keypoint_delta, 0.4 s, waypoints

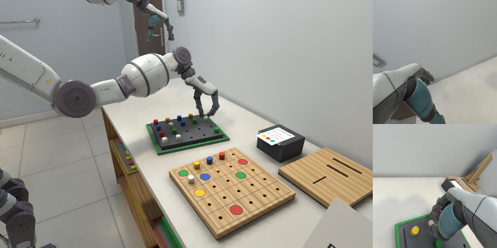R 74 437 950, 0 100 1, 89 1 -45, 22, tips 21 37 153, 34 80 155, 9 79 154. L -139 171 1278, 0 100 0, -77 0 -64, 119, tips 22 14 152, 30 -130 154, 6 -130 154. Camera 512, -1 47 88, 100 3 0

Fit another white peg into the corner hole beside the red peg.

R501530501504500498495500502t500500500i500500500m500500500 L500500500
